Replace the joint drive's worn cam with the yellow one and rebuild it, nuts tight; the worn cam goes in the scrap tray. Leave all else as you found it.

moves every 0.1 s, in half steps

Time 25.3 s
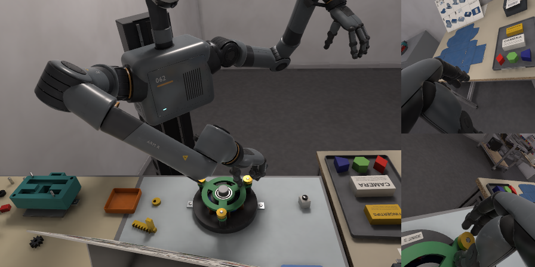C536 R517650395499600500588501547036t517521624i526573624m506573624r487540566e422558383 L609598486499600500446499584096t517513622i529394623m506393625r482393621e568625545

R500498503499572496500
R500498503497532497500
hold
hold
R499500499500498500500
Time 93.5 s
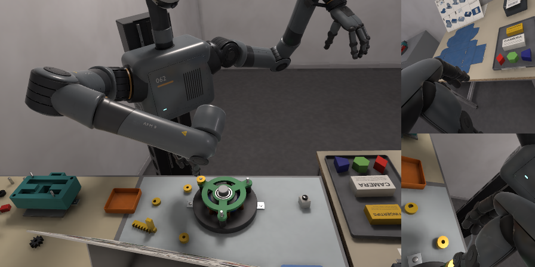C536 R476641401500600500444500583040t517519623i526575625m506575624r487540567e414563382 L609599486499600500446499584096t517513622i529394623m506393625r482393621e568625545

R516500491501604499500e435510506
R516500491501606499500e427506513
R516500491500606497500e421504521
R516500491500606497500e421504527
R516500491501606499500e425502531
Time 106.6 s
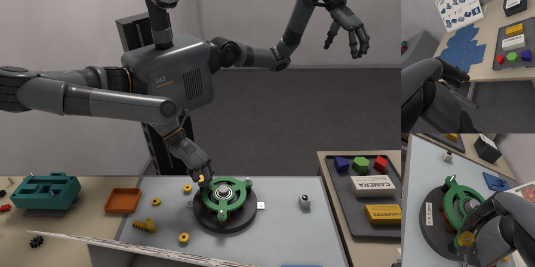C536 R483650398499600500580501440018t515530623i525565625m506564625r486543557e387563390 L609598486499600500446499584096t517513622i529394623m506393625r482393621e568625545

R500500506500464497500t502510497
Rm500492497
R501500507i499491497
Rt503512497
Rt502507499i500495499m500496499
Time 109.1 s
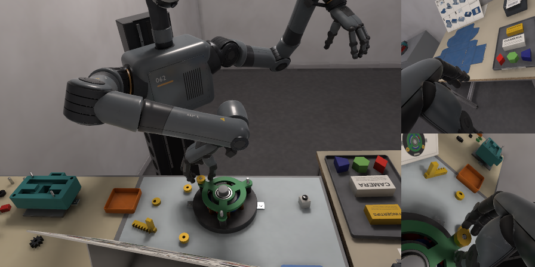C536 R484650399500600500402500517035t516521623i526573625m506573625r487540567e433570380 L609599486499600500446499584096t517513622i529394623m506393625r482393621e568625545

R500500497501604499500
R499500499501604499500
R499502499501606499500
R497502497501604499500
R497500497501604499500
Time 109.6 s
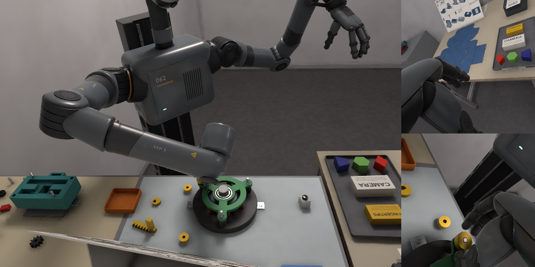C536 R484650399499600500459500591035t516521623i526573625m506573625r487540567e419575377 L609598486499600500446499584096t517513622i529394623m506393625r482393621e568625545

R497500497501606499500t501499501
R499500499500606497500
R499500499500604497500
R497500500500604497500
R497500500500604497500e412484540
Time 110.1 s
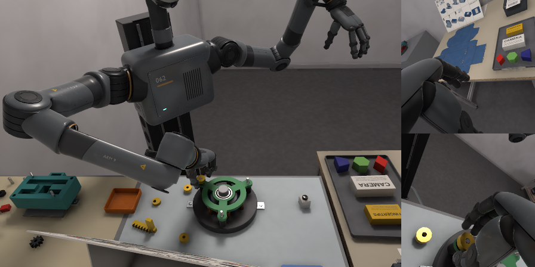C536 R484650398499600500554501584036t517520624i526573625m506573625r487540567e395575382 L609598486499600500446499584096t517513622i529394623m506393625r482393621e568625545

R497500500500604497500
R500498500499598496500
R500496500499586496500
R503496494499576496500
R506496486499560496500m500497499
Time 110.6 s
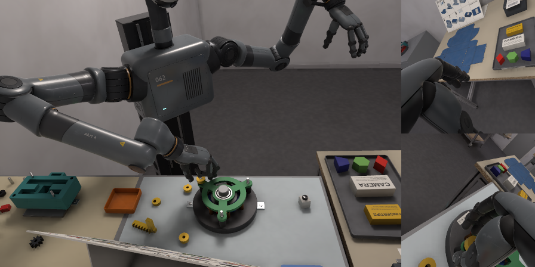C536 R483650402499600501598501520038t517520624i526573625m506576625r487540567e380569391 L608598487499600500446500584096t517513622i529394623m506393625r482393621e568625545

R506496480499534496500m500496499
Rm500496499
R499502490
Rm500501500
Rt500506499i500495500m500496500
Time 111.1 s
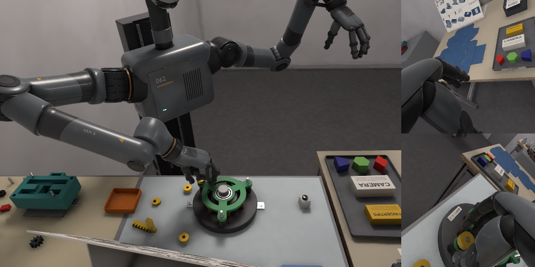C536 R484650398500600501600500510036t517520624i526573625m506572624r487540567e379568392 L609598486499600500446499584096t517513622i529394623m506393625r482393621e568625545

Rm500495500
R500500497499496501500t500506500i499495500
R499502496499494501500t500504500i499495500m500495500
R499500499500488500500t500503500i500495500m500495500
R499500499500476500500t499504500
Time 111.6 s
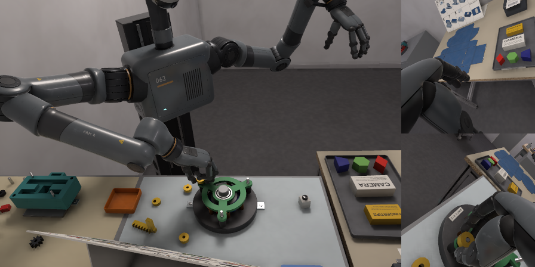C536 R483650398500600500598500517022t517527624i525565625m506565625r487540567e379569392 L609598486499600500446499584096t517513622i529394623m506393625r482393621e568625545

R499500499499456501500t500511497i500495498m500496498r500500499
R499502496499430501500t502525491i499487495m500490495r500500497
R499502496500408500500t503529488i499485494m500487493
R501500499500398500500t503525490i499486495m500489495r500500497
R503500500499396501500i499484495m500487495r500500497
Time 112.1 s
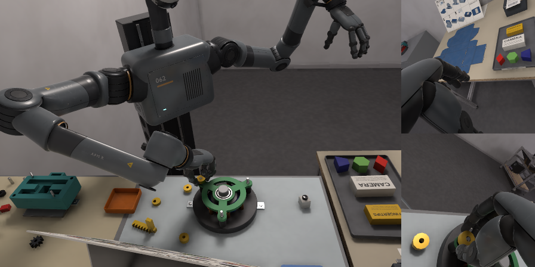C536 R483650398500600500560500580017t517530623i525565624m506564624r487540563e388574385 L609598486499600500446499584096t517513622i529394623m506393625r482393621e568625545

R501500501499394501500r500500497
R501500501499394501500t502524491m500488495r500500497
R501500501499394501500t502523492i499486496m500490496r500500497
R501500504497394500500t502522493i499488497e593498482
R501500504496394501500t502520494i499489497m500492497r500501498
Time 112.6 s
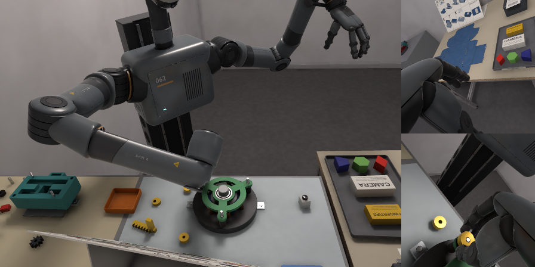C536 R483650397501600501476499597018t517529623i525564624m506563624r487540559e411577377 L609598486499600500446499584096t517513622i529394623m506393625r482393621e568625545

R501502504496394501500t502519494i499490497m500493497r500501498e586484499
R501502504497394503500t502517495i499492497m500495498
R501500504497394503500t501515496i499493498m500496499r500501499
R501502504496394501500t500516496e556478511
R498502504497392500500t500518495i499491498r500501499
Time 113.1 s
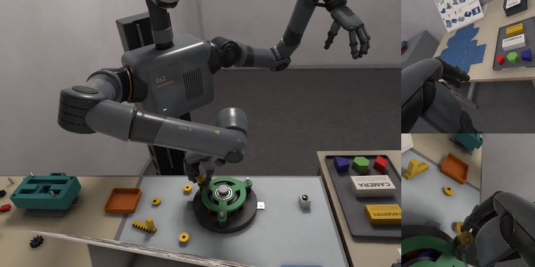C536 R483650397501600501403500525018t518529623i525564625m506563624r487542557e429573378 L609598486499600500446499584096t517513622i529394623m506393625r482393621e568625545

R498500504497392500500i499490497m500495498r500501499
R498502504497392500500t499516495i499491497
R498502504497394500500t499515495m500496498e507468513
R498500504497394500500t499514496
R498500504497394500500t500516495i499490497m500494498
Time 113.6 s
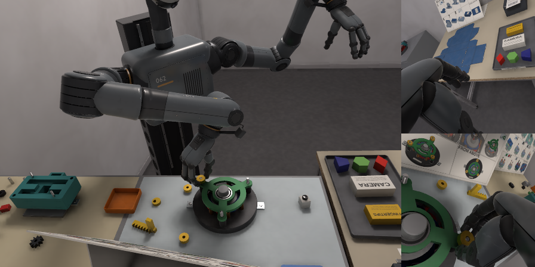C536 R484650397500600501426501433018t518530623i525565625m506563624r486543556e432566381 L609599486499600500446499584096t517513622i529394623m506393625r482393621e568625545

R498500504497392500500t500519494i499488496m500492497
R498500504496392498500t500520493i499487496e445468508
R497500503497394497500
R499500501499394499500m500491496
R499498501499392499500i499486496
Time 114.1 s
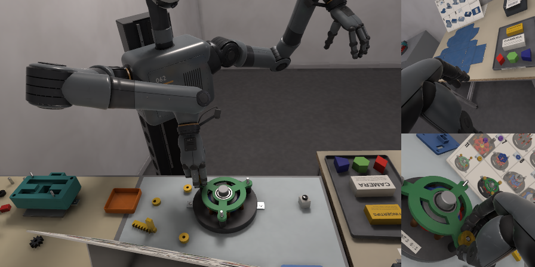C536 R484650397499600500515500401017t516530623i525565624m506564624r486543556e415560383 L609599486499600500446499584096t517513622i529394623m506393625r482393621e568625545

R499498501499392499500m500490496e372502526
R499498501499396499500
R499498501499404499500
R497498500500412497500
R499498499500440497500t503519494i499488496m500491497
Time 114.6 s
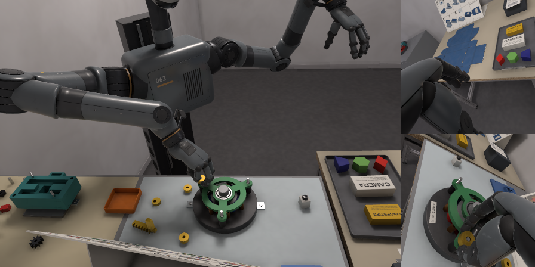C536 R483650398499600500585501448018t516530623i525565625m506564624r486543556e385564390 L609598486499600500446499584096t517513622i529394623m506393625r482393621e568625545

R500498500499474496500
R500498500t503518495
Rt502517495i499489497m500492497
Rt502516495i499490497m500493497
Rt501507498i500496499m500497499
Rt500500499i500501500m500501500
R500498500500504500500t500499500m500501500
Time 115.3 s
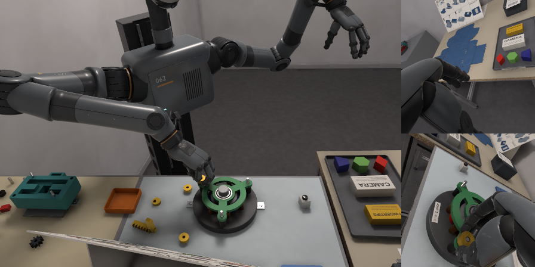C536 R483650398500600500588500453020t517529623i525565625m506564624r486543556e382565392 L609598486499600500446499584096t517513622i529394623m506393625r482393621e568625545

R500498500500508500500t500499500i500502500m500502500
R501500501500518500500t500498500i500502500m500502500
R500500503501530501500t500497500i500504500m500504500
R499502501501556501500t500493500i501506500m500506500r500498504
R501502501501584501500r500499505
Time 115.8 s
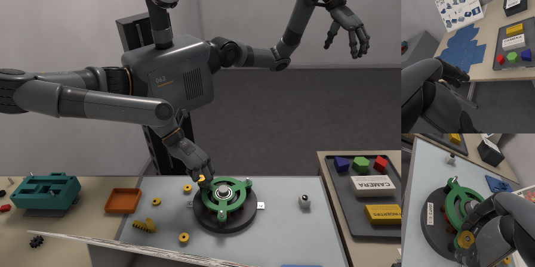C536 R483650398500600501573501431029t517524623i526570625m506569624r487542557e388563389 L609598486499600500446499584096t517513622i529394623m506393625r482393621e568625545

R503500500500600500500t500496500m500504500r500500507
R503500500500606500500r500499506
R501502501500606500500r500499505
R500502503500606503500r500499503
R499502501500606503500
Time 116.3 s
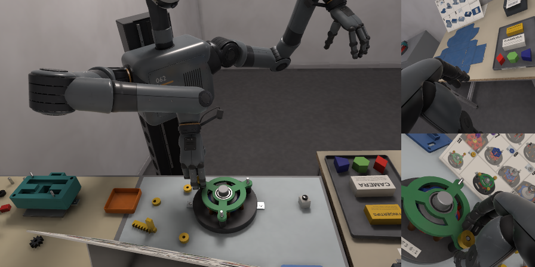C536 R483650398501600500486500401036t516520623i526573625m506573624r487540566e418563381 L609599486499600500446499584096t517513622i529394623m506393625r482393621e568625545

R500500500501606501500e577522494
R500502500501606501500e559514499
R499502501501606501500e546498506
R500500500501604501500e531500504
R501500499501604499500
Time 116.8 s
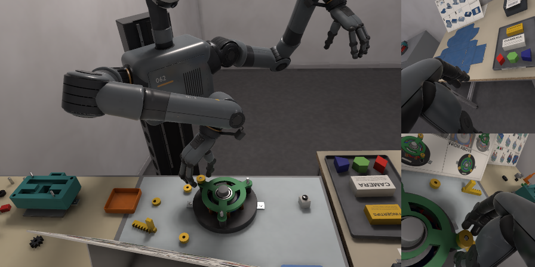C536 R483650398500600500410500457036t516520623i526573625m506573624r487540566e433566381 L609598486499600500446499584096t517513622i529394623m506393625r482393621e568625545

R501502499501606499500
R497502497503606500500e482524489
R497500497501604499500
R499498499501604499500
R499500499501606499500
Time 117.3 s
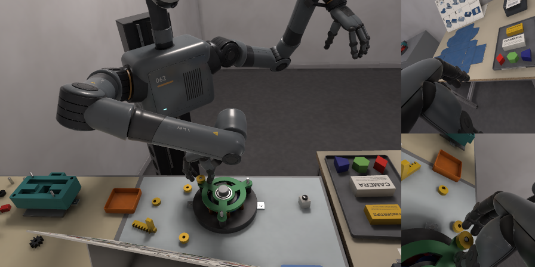C536 R483650398500600500414500551036t516520623i526573625m506573624r487540566e428572378 L609599486499600500446499584096t517513622i529394623m506393625r482393621e568625545

R500500497501606499500
R500500497501604499500
R499500499503604497500
R497500500502606496500
R496500498500606497500
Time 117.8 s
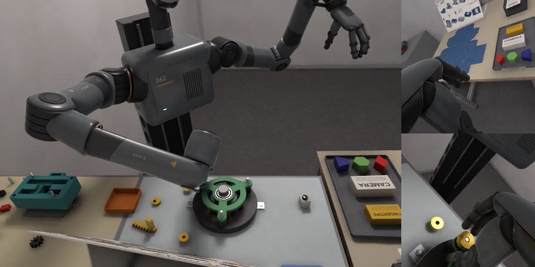C536 R484650398500600500495500600036t516520623i526573625m506573624r487540566e407575378 L609599486499600500446499584096t517513622i529394623m506393625r482393621e568625545

R497500497500606497500
R499500499500606497500
R499498499500604497500
R497498500500604497500
R499498501502596496500e442476543
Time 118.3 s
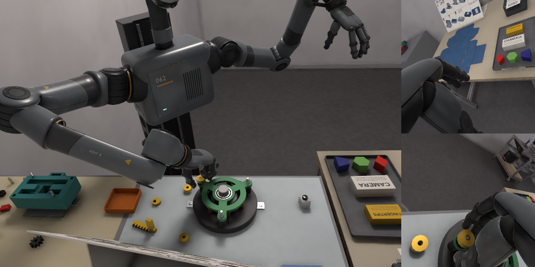C536 R483650397498600500581501559036t516520623i526573625m506573624r487540566e384573387 L609598486499600500446499584096t517513622i529394623m506393625r482393621e568625545

R500498503502582496500
R501496501500572497500
R501498501500546497500
R501498501500518497500
hold
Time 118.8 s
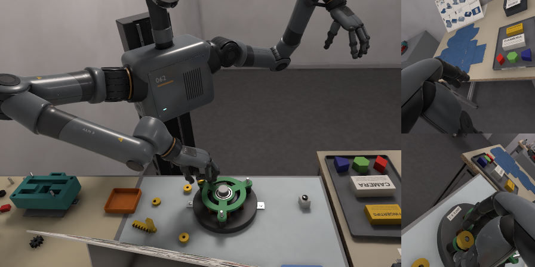C536 R483650398501600500599499510036t516520623i526573625m506573624r487540566e379568393 L609599486499600500446499584096t517513622i529394623m506393625r482393621e568625545

hold
Rt500501500i500498500m500498500
R500500503499498501500t500507500i499495500m500493500
R500500503499494501500t500510500i499495500m500490500
R500502503500490500500t500504500i499494500m500495500
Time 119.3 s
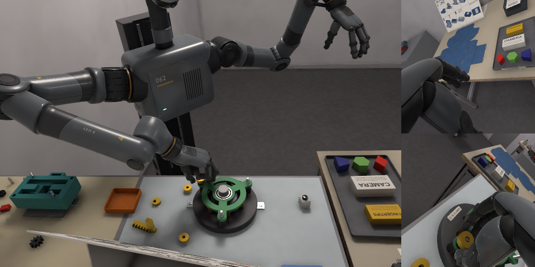C536 R483650398500600499599500512026t516526623i526569625m506567625r487540566e379568393 L609598486499600500446499584096t517513622i529394623m506393625r482393621e568625545

R501502501501480501500t500503500i499494500m500496500
R501502501501464501500t501506499i500496499m500497499
R500502500499436501500t502520494i499491497m500491496r500500498
R499502501499410501500t504530488i499487495m500487494r500500497
R501502501500398500500t503530488i499486495m500486494
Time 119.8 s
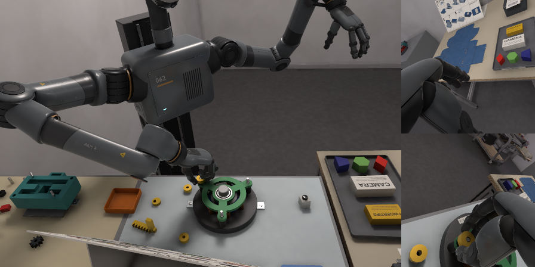C536 R483650398499600499583501556018t517529623i525565624m506564624r487540565e384572388 L609598486499600500446499584096t517513622i529394623m506393625r482393621e568625545

R503502503500394500500t504533486i499483494m500483493r500500497
R503500503499394501500r500500497
R503502506499394501500t504531487i499485495m500485493
R503502506499394501500t503528489i499488496m500487494r500500497
R503502506499394501500t503524491i499491497m500490496
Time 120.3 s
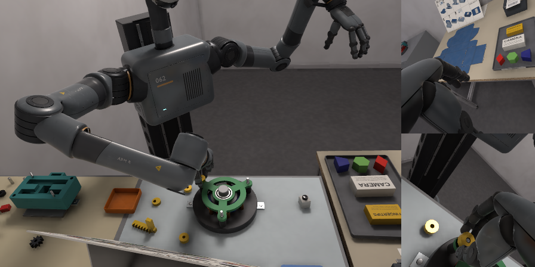C536 R483650398501600500500500600017t516528623i525563624m506562624r487540560e405577378 L609598486499600500446499584096t517513622i529394623m506393625r482393621e568625545

R503502506497392503500t502521493i500493498m500492497r500501497
R503502506496394501500t502518495i500495499m500494498e589488496
R501502507496394501500t501517495m500495498r500501498
R501502507497392503500r500501499e569480507
R500502506497394503500r500501499
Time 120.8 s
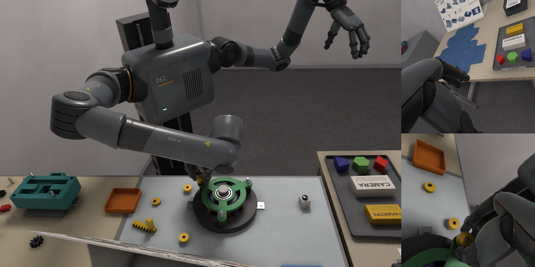C536 R484650398501600501416500555018t517528623i525565624m506561623r487542557e426575377 L609599486499600500446499584096t517513622i529394623m506393625r482393621e568625545

R500500506497394500500t500518495i499493498
R500500506497394500500t501521493i499490497m500495498e533474513
R500500506497392500500t501522493i499489497m500494498
R498500504497392500500t500522493i499487496m500493498
R498500504497394500500i499486496
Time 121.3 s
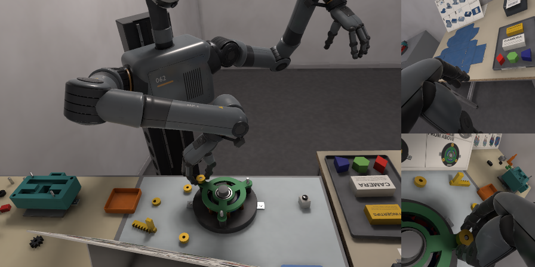C536 R483650398500600501408500460017t518530623i525567625m506561624r486542557e433569380 L609599486499600500446499584096t517513622i529394623m506393625r482393621e568625545

R498500504496394498500t500520494e480464511
R500500503497392497500t500517495i499488497m500493498
R500500503499394499500t500515495i499489497m500494497
R501500504499394499500t500512496i499490497m500495498
R503500503499394499500t500510497i499491498m500495498e412478511
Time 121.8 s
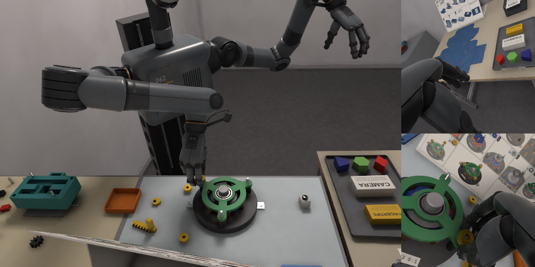C536 R483650398499600500482500402017t516532623i525568625m506563624r486542557e421561382 L609598486499600500446499584096t517513622i529394623m506393625r482393621e568625545

R503500503499392499500t500509497i499490497
R503500503500392497500t501512497i499488497m500493498
R501498504500394497500t502513496i499487497m500492497
R501498504500402497500t503515496m500491497
R503500506500410497500
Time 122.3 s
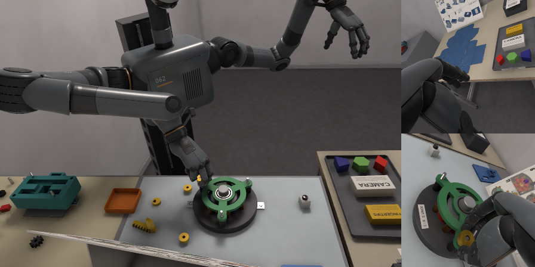C536 R483650397499600500570501428017t514531623i525566625m506563625r486542557e390563388 L609598486499600500446499584096t517513622i529394623m506393625r482393621e568625545

R503498506500432497500t504514496i499489497m500492497
R501498507500466497500t504513496i499491497m500493497
Rt504511497i499492498m500494498
Rt503510497i499493498m500495498
Ri499492498
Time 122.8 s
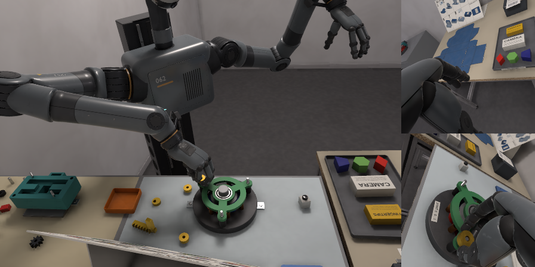C536 R483650397499600500588501453018t515530623i525566625m506563625r486542557e382565392 L609598486499600500446499584096t517513622i529394623m506393625r482393621e568625545

Rt502506499i500496499m500498499
Rt500501500i500499500m500499500
R502498509501504499500t500499500i500501500m500501500
R502498509501506499500t500499500i500502500m500501500
R501500507501514499500t501498500i500502500m500502500
R503500506500526500500t501497500i500503500m500502500
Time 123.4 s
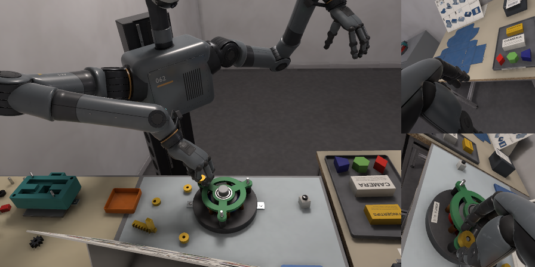C536 R483650398499600500586501450022t515528623i525568625m506565625r486542557e383565391 L609598486499600500446499584096t517513622i529394623m506393625r482393621e568625545

R501500504500550500500t501493500i501506500m500508499r500499504
R501500504501578499500t501494500i500504500m500508499r500498506
R503500503501600499500m500508499r500498507
R504500502499608499500m500502500r500499505
R504500502497610500500m500499500r500500504
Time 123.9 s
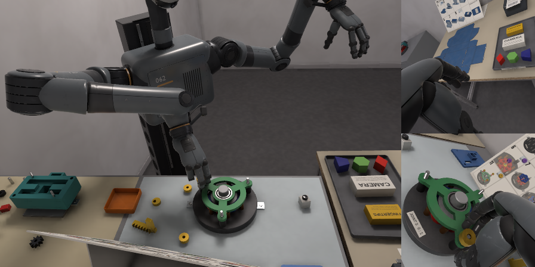C536 R483650398500600501529501404037t516521623i526573625m506576624r487540564e406563383 L609598486499600500446499584096t517513622i529394623m506393625r482393621e568625545

R503500500500610500500e621508483
R501500499500610500500
R501500499499610501500r500500501
R500500500500610500500e564508504
R501500499500610500500e546494509
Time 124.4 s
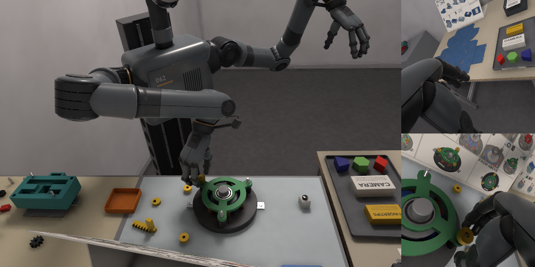C536 R483650399500600501433501426036t516521623i526573625m506574624r487540567e430566381 L609599486499600500446499584096t517513622i529394623m506393625r482393621e568625545

R502500496499610499500
R500500497500610500500e507522493
R497502497500610500500
R499500496500610500500
R500500497501610499500
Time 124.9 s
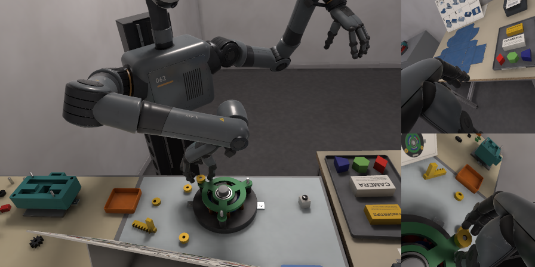C536 R483650398500600500402500518036t516521623i526573625m506574624r487540567e432571379 L609598486499600500446499584096t517513622i529394623m506393625r482393621e568625545

R500500497501610499500e452516490
R499500496501608499500
R497500497501610499500
R499502499500610497500
R499500499500610497500
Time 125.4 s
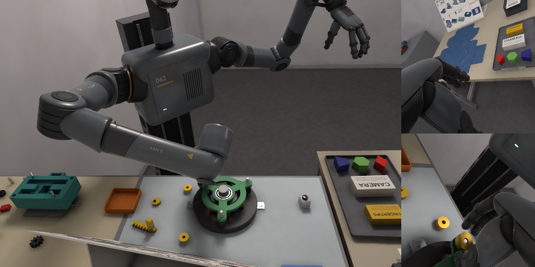C536 R484650398500600500464500593036t516521623i526573625m506574624r487540567e415575377 L609599486499600500446499584096t517513622i529394623m506393625r482393621e568625545

R497500497501610499500
R497500497501608499500
R499498499500588497500
R500498500500546497500
R500500500
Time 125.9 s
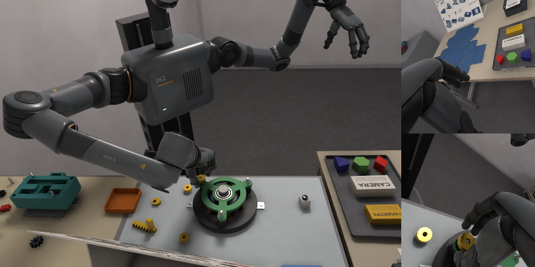C536 R483649398500600500544500590036t516521623i526573625m506574624r487540567e395575382 L608598486499600500446499584096t517513622i529394623m506393625r482393621e568625545

hold
hold
hold
R497500500t501502500i500496499m500499500
R497500500500498500500t501507500i499494499m500493500
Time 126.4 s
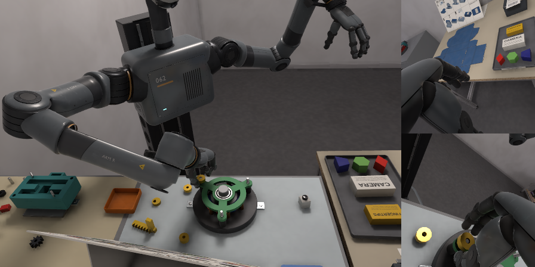C536 R483649398500600500544500590036t516521623i526573625m506574624r487540567e394575382 L609598486499600500446499584096t517513622i529394623m506393625r482393621e568625545

R497500500500494500500t500509501m500490501
R499500499500490500500t500504500i500496500m500496500
R500500500500480500500t500498500i500497501m500495500
R501500501500464500500i500497501
R501502501499436501500t500508498i500498499m500497499
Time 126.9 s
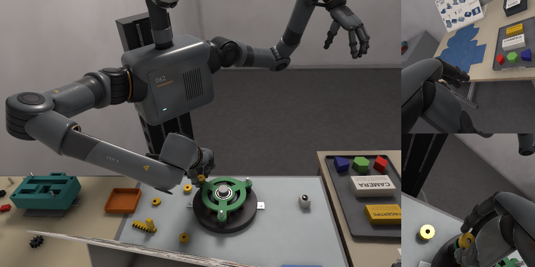C536 R483649398500600500528499596024t517525624i525565625m506565625r487540567e398576380 L609598486499600500446499584096t517513622i529394623m506393625r482393621e568625545

R501502501497410500500t502524493i499492497m500492496r500500498
R501500501499396501500t503532489i499489495m500488494r500500497e590500482
R501498504499394501500t503532488i499488496m500487494
R501498507499394501500t503533486i499487495m500486493r500500497
R501498507499394501500r500500497e575490501
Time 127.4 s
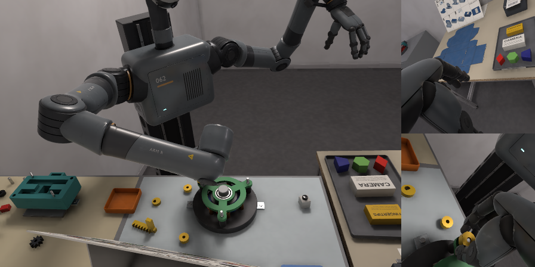C536 R483650397501600500441500581017t518529623i525563623m506563623r487540563e419576377 L609599485499600500446499584096t517513622i529394623m506393625r482393621e568625545

R500498508499394501500t502531487i499488496m500488494r500500497
R498498510499394501500t501528489i499490496m500489495r500500497
R498498510499394501500t501525490i499491497m500490496e543476512
R498498510497392500500t500523492i499492498m500492497r500501497e535470514
R498498510497392500500t500521493i499492498e525452521
